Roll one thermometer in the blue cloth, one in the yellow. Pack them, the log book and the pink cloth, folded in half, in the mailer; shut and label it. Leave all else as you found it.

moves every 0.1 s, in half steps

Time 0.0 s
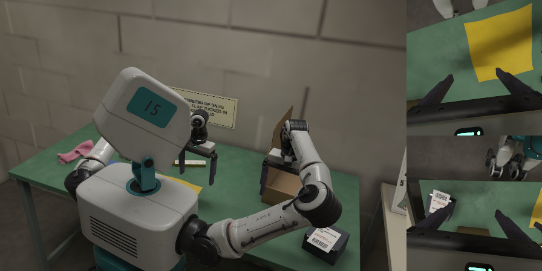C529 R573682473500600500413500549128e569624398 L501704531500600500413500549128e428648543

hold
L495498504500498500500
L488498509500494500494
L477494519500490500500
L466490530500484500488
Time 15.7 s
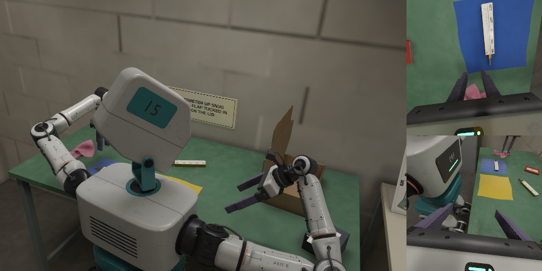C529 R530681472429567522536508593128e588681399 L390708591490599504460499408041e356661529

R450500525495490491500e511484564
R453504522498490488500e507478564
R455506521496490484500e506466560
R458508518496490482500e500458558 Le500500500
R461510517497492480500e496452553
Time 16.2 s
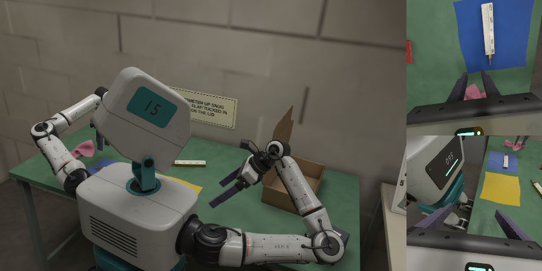C529 R518682478435575512529509595128e590673417 L390708591490599504460500408041e356660529

R466510513496494478500e494450547
R472512511498496477500e491450540
R476514511498498477500e488450537
R482514509498500477500e486448531
R488512507498500477500e485450527
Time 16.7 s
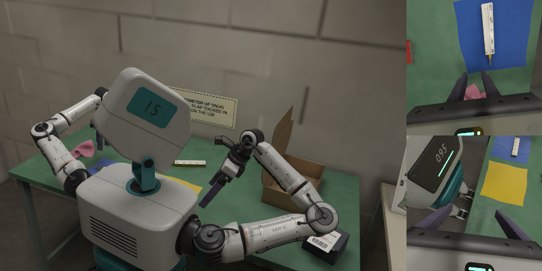C529 R510685481453588507526507596128e587659428 L390708591490599504460499408041e356661529

R491514505499500479500e482452522
R496514506499502479500e483454517
R498510505499502481500e483456513
R500508504500502483500e485462510
R501508504501502485500e486470508
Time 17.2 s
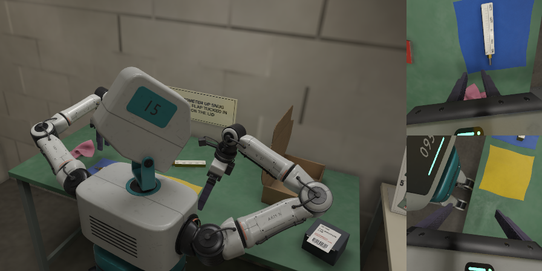C529 R509689483472596506529503596128e582647433 L390708591490599504460500408041e356660529

R503506503502502489500e487476505
R503504503501502491500
R503504501500502494500
Re496490500
hold
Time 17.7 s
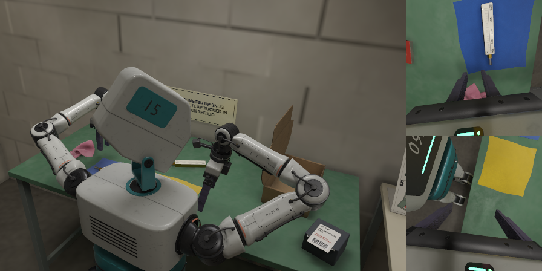C529 R509690484480598506530500595128e580643434 L390708592490599504460500408041e356660529

hold
hold
R499502509
R497504520500502500492
R494508534500506500500
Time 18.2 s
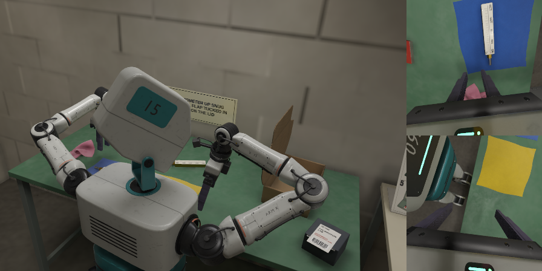C529 R509691486480598506531500595128e579642435 L390708591490599504460500408041e356660529

R491510548500510500482
R486514565501512502500
R485516580503514501490
R484518587503516501500
R483518590503516501489e469496553
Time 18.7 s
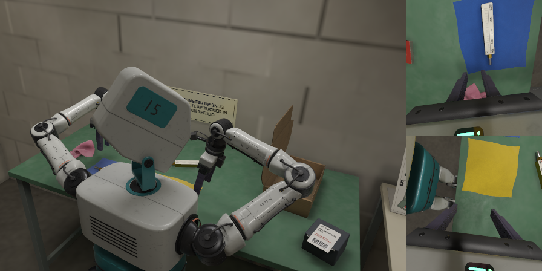C529 R505695504480598509542500591100e573642448 L390708591490599504460500408041e356660529

R483518590503516503500e467498549
R483518590503516503490
R483518590503516501500
R483518592504516500489
R483518592504518500500
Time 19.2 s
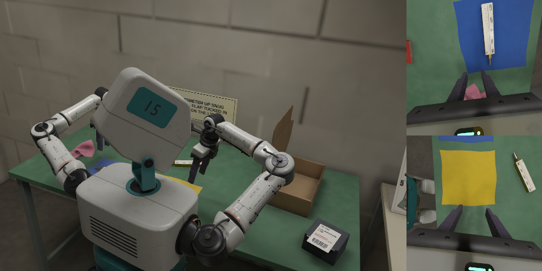C529 R501699526480597512554501584069e563643463 L390708591490599504460500408041e356661529

R485518589503518503490
R483518590503516503500
R483518592504516500490
R485516589504516500500
R484516583503514501494
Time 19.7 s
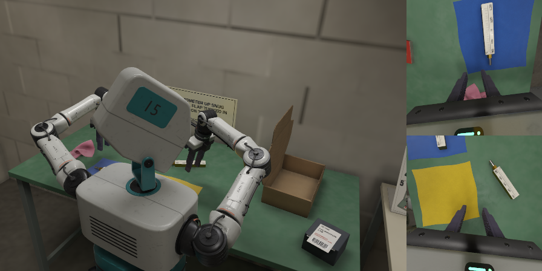C529 R496705553481597517567500574048e547648477 L390708591490599504460500408041e356661529

R486514571503512501500
R490512557504512500500
R494506541504508500500
R495504527503504501500
hold
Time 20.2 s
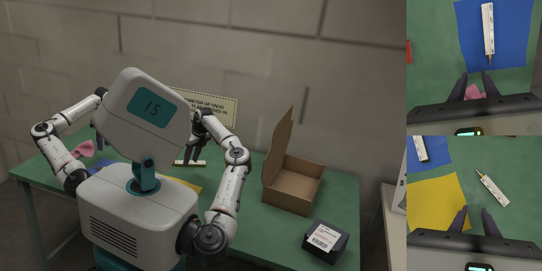C529 R493708567481596520573500568042e534652484 L390708591490599504460500408041e356661529

R500500504502502499497
R501498502502502499497
R500500500500500500500
hold
hold
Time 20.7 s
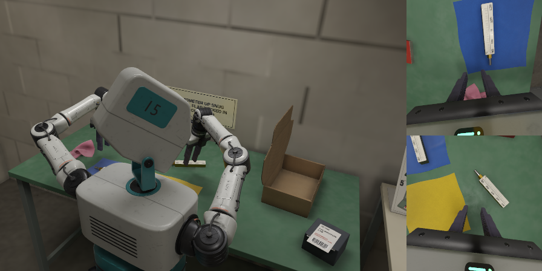C529 R493708567482596520574500568039e534652485 L390708591490599504460499408041e356661529

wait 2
L503500501
B500500502
R496500501 L505500502 B500500504
R493500503500498500500 L505500502502502499500 B500500506
R491500504 L510500503 B500500508
R491500504500498500500 L513500506500502500500 B500500510
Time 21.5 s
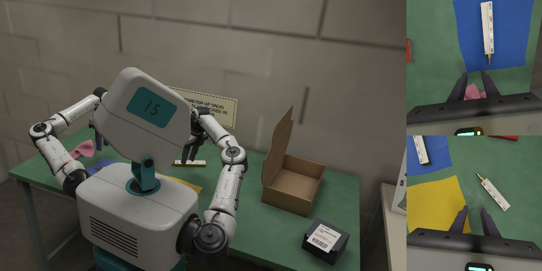C529 R489708568481596520572500570039e531653486 L389708591490599504461500408041e355660528

R492500501 L518500508500504500500 B500500512
R492500501500498500500 L522500509500504500500 B500500514
R493498503 L527500509500504500500 B500500516
R493500503 L530500512500506500500 B500500517
R492500501500498500500 L533500513500506500500 B500500518
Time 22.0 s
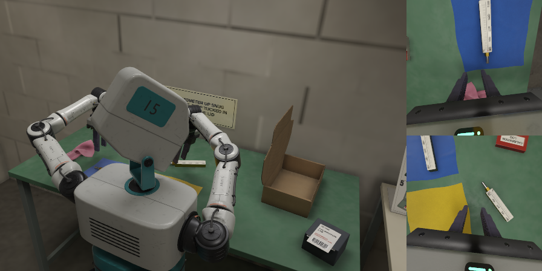C529 R481708570480596518567500574039e526653491 L387708590490599504462500407041e354658526

R494500500 L538500516500506500500 B500500520
R494500502 L541500517500508500500 B500500521
R494500502 L543500518500508500500 B500500522
R496500500500498500500 L546500519500508500500 B500500522
R496500500 L548500518500508500500e533484520 B500500523
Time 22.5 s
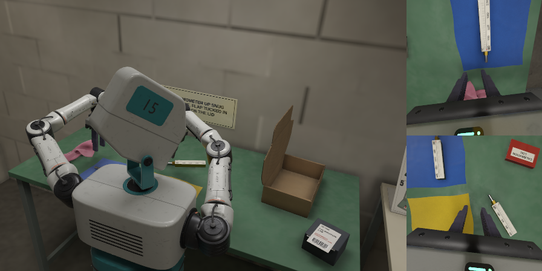C529 R467708572478596516559500580039e519653497 L385708590490599503463499407041e354656524

L550500520502510499500 B500500523
R498500501 L551498521502510499500 B500500524
R498500501 L553500521500510500500 B500500524
L553500521500510500500 B500500524
L553500521500510500500 B500500523
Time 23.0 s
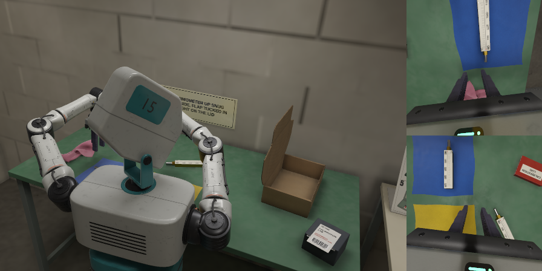C529 R453708573477596514552500586039e512653503 L385708589490599504463499407041e356653522

R503500501 L552500523502508499500 B500500522
L551500521502508499500 B500500522
R504500500 L550500520500510500500 B500500521
L548500520500510500500 B500500520
R504500500 L548500518500508500500 B500500519
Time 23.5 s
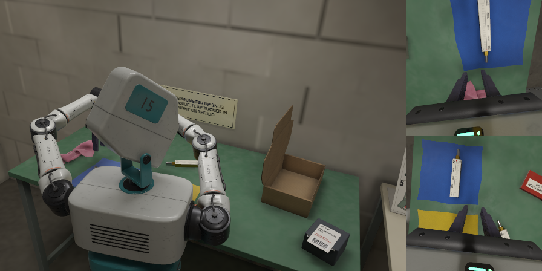C529 R443708573476596512544500590039e507653507 L386708590490599504462500407041e360652520

R504500500500502500500 L545500517500508500500 B500500518
R504500500 L542500516500508500500 B500500516
R506500500 L541500517502508499500 B500500514
R509500501 L536500516502506499500 B500500512
R509500501501502502500 L531500514500506500500 B500500511
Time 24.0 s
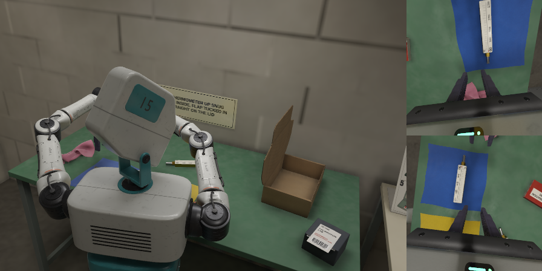C529 R436708572475596511540500592039e504653511 L388708590490599504462500408041e364652520

R507500502 L528500511 B500500509
R507500502500502500500 L524500508500504500500 B500500507
R509500501 L520500507 B500500504
R509500501500502500500 L515500507500504500500 B500500502
R509500501500502500500 L513500506
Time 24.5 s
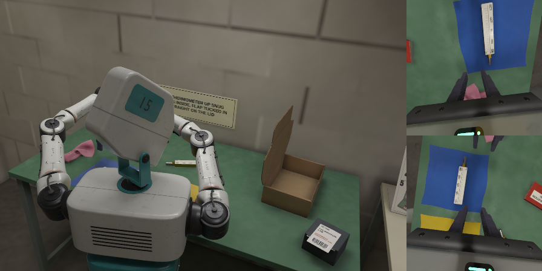C529 R435708572475596511540500592039e505653512 L391708591490599504460499408041e368652520

R507500502500502500500 L508500503
R504498500 L505500502
R504500500
R502500499 L503500501
hold
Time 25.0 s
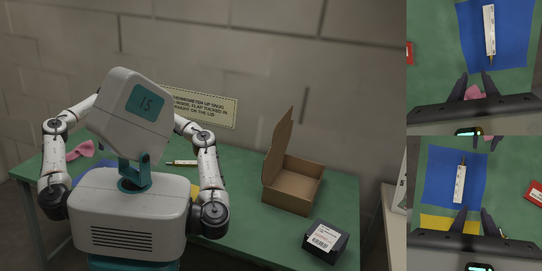C529 R436708572475596511540500591039e507652512 L392708592490599504460499409041e370652521

L500500500
hold
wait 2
R500506500 L498506501
R499512503 L498512501499500498497
R498520505 L497522503499500496500
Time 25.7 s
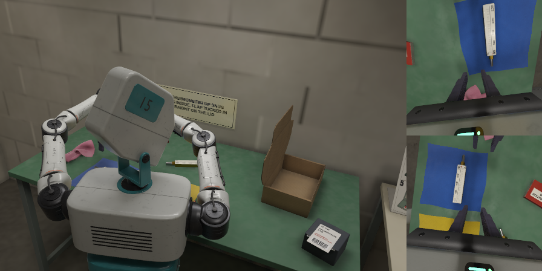C529 R436709572475596511540500591039e506653512 L392709592491599504460500409041e369653521

R496528506499500498497 L496530506498500494500
R496540506 L494540507497500493500
R494546507 L492546507497500493500
R494546507 L492546507497500493500
R494542507 L493542505497500493500
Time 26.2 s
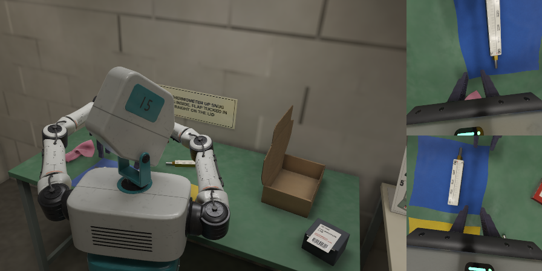C529 R435720574476596511540500591036e504659514 L390721594498600501460500409038e368659522

R496534506499498498500 L495536504498500494500
R499528503 L495530504499498496497
R499522503 L498524501
R501518502 L500518500
R500512500 L500514500
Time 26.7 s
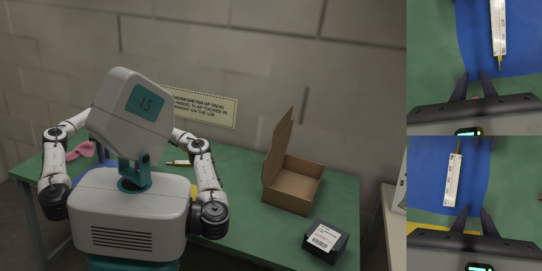C529 R434727575476597510540500592036e503663514 L389728594500600500460500408035e367663523

R500510500 L500510500
R500508500 L500506500
L500504500
R500502500
R500502500500500500497
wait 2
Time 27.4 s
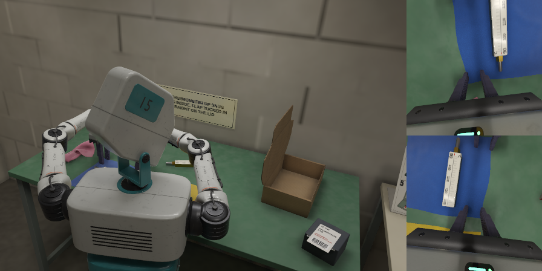C529 R434728575476597510540500592036e503663514 L389729594500600500460500408035e367663523

R500502500500500500496
R500502500500500500509
hold
hold
L500502500
R500502500500500500495 L500504500500500500495
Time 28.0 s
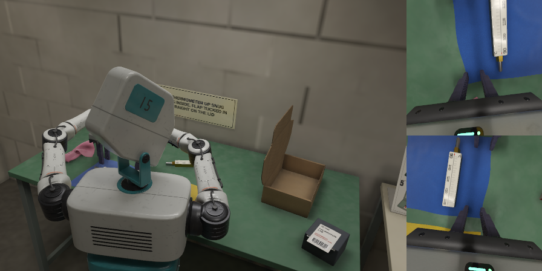C529 R434728575476597510540500592035e503663514 L389729594500600500460500408035e367663523

hold
hold
hold
L500504500500500500497
hold
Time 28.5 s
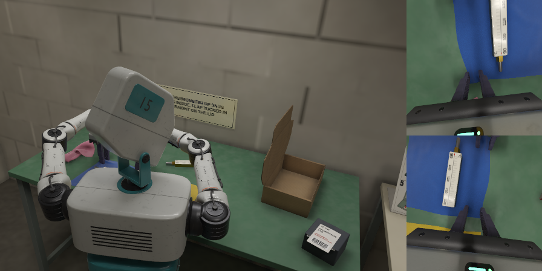C529 R434728575476597510540500592035e503663514 L389729594500600500460500408027e367663523

hold
hold
R500502500500500500495 L500504500500500500495
R499502498 L497504499
R499502498500500500495 L497504497500500500495
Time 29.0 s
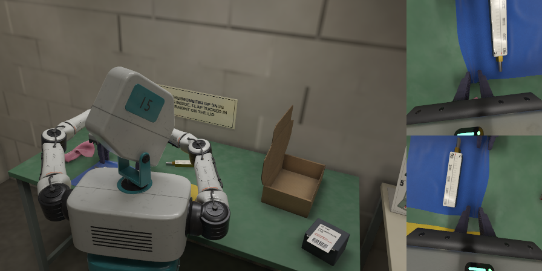C529 R434728574476597510540500592024e503663514 L389729594500600500460500408022e366663523

R499502496 L496504495
R496502495500500500495 L495504493500500500495
R496502495 L495504493
R499502496500500500496 L496504495498500501496
R498502494 L496504495
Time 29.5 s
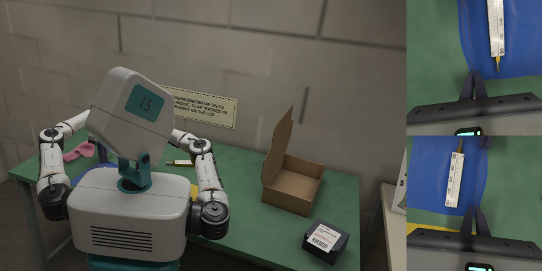C529 R433728573476597511540500592010e504663514 L388729593500600500460500408007e364663522

R498502494500500500497 L497504493500500500497
R498502494 L497504493
R496502495500500500497 L495504493
R496502495 L495504493
L495504493498500501497
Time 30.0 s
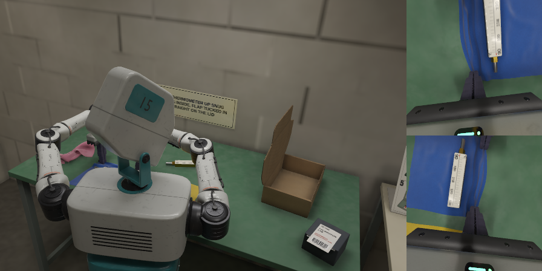C529 R433728571476596511540499592002e505662514 L388729591500600501460501408002e362663520

R499502498
hold
R499502498498500501504 L499504498500500500504
hold
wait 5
R500500500501500497500 L499500498
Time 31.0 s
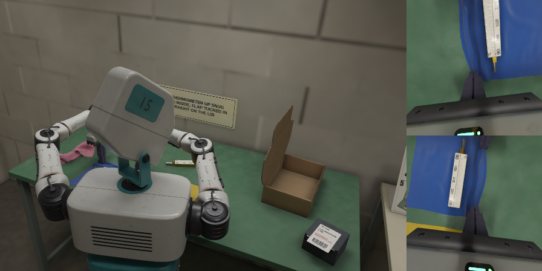C529 R433728571476596510540500592002e505662514 L388729591500600501460501408002e361663520

R499498498 L499498496
R496492495502500499500 L497492497501500497500
R497486493504500499500 L496486495503500497500
R496482491506500498500 L496482491506500498500
R496482489507500497500 L496480489507500497500
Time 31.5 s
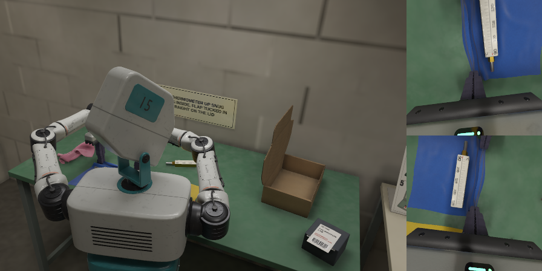C529 R432726569478597513540497592002e506660514 L387727589501600503460503408002e357662518

R493482488511500496500 L493482488511500496500
R492484484511500496500 L492484484511500494500
R491486482511500494500 L491484482511500494500
R493490481512500493500 L493486481512500493500
R490490480512500493500 L492490479512500493500
